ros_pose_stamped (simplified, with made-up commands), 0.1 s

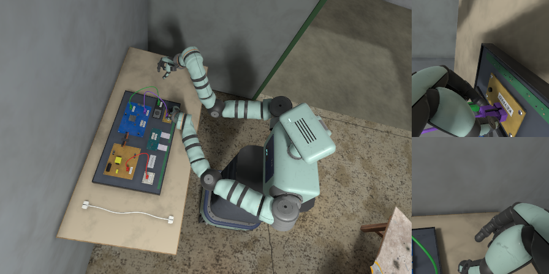R 657 -322 1061, 26 26 -93, 70 -72 -1, 18, tips 13 18 105, 13 61 105, 5 36 62. L 596 -218 869, 57 -3 -82, 5 100 0, 7, tips 14 -26 104, 13 -53 105, 6 -37 52. Base. Camera 548 411 1960, -14 -45 -88, -97 -12 21
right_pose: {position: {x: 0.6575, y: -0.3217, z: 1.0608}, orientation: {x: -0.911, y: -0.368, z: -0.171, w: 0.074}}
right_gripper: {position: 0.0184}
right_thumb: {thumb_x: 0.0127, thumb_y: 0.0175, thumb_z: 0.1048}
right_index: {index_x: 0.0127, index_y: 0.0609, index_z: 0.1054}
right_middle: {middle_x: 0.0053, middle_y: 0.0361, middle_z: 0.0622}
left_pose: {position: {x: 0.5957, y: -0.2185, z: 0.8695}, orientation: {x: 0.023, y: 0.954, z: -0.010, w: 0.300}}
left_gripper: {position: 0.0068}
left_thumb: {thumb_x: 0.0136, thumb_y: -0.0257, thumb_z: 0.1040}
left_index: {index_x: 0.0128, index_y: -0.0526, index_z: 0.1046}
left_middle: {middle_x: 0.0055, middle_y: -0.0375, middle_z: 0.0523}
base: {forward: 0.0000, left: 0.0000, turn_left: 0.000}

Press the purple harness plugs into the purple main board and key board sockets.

right_pose: {position: {x: 0.6579, y: -0.3223, z: 1.0603}, orientation: {x: -0.911, y: -0.368, z: -0.171, w: 0.074}}
right_gripper: {position: 0.0182}
right_thumb: {thumb_x: 0.0129, thumb_y: 0.0182, thumb_z: 0.1048}
right_index: {index_x: 0.0127, index_y: 0.0608, index_z: 0.1054}
right_middle: {middle_x: 0.0053, middle_y: 0.0362, middle_z: 0.0620}
left_pose: {position: {x: 0.5961, y: -0.2185, z: 0.8669}, orientation: {x: 0.016, y: 0.969, z: -0.007, w: 0.248}}
left_gripper: {position: 0.0000}
left_thumb: {thumb_x: 0.0160, thumb_y: -0.0407, thumb_z: 0.0990}
left_index: {index_x: 0.0148, index_y: -0.0381, index_z: 0.0996}
left_middle: {middle_x: 0.0055, middle_y: -0.0373, middle_z: 0.0526}
base: {forward: 0.0001, left: 0.0001, turn_left: 0.000}
